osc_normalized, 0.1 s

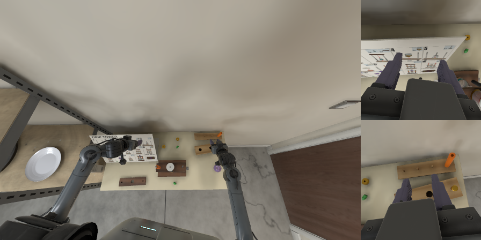R 470 -186 197, 65 17 -74, 25 -97 0, 40. L 348 331 294, 42 0 -91, 0 -100 0, 69. Base. Head 11 66. Camera 218 11 1038, 40 8 -91, 19 -98 0

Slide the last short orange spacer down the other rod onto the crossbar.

[0.072, -0.101, -0.079, -0.013, -0.002, -0.076, 0.15, 0.000, 0.000, 0.000, 0.000, 0.000, 0.000, -0.46, 0.000, 0.000, 0.000, 0.000, 0.000]
